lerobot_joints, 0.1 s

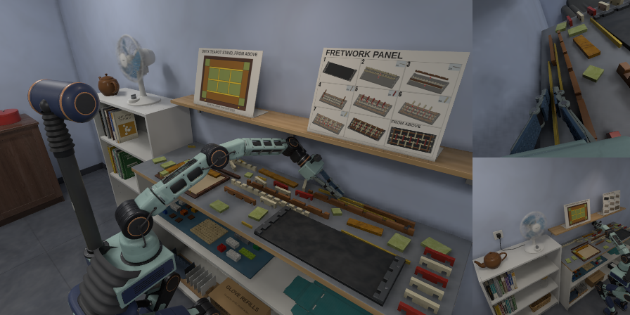R joints 13 61 -13 42 -42 57 -91, 723 -422 16, 15 -78 -60, -99 -9 -13, 12. Torso joints 118. Base. Camera -298 -830 694, 64 63 -43, 68 -73 -4
{"j1.pos": 12.7, "j2.pos": 61.4, "j3.pos": -12.9, "j4.pos": 41.7, "j5.pos": -42.1, "j6.pos": 56.7, "j7.pos": -90.5, "grip.pos": 9, "t1.pos": 118.2, "forward.pos": 0.0, "left.pos": 0.0, "turn_left.pos": 0.0}

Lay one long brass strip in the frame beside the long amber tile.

{"j1.pos": 12.7, "j2.pos": 61.5, "j3.pos": -12.9, "j4.pos": 41.7, "j5.pos": -42.1, "j6.pos": 56.7, "j7.pos": -90.6, "grip.pos": 0, "t1.pos": 118.2, "forward.pos": 0.0, "left.pos": 0.1, "turn_left.pos": 0.0}
